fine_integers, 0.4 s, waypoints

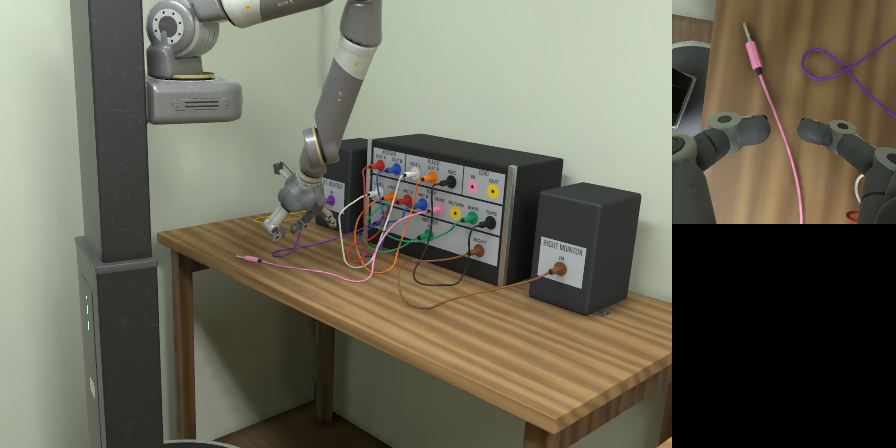R 324 49 92, -5 51 -86, 96 27 11, 23, tips 0 -24 158, 30 125 157, 0 22 160, -30 124 157. Camera -419 -1528 599, 47 84 -27, 88 -48 3
32379,4871,9186,-16104,-22029,-5621,2261,0,-2396,15779,3034,12454,15719,0,2194,16020,-3034,12430,15692

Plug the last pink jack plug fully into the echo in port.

28710,8419,6421,-13202,-23744,-4737,2326,0,-2389,15753,3034,12490,15704,0,2185,16029,-3034,12386,15713
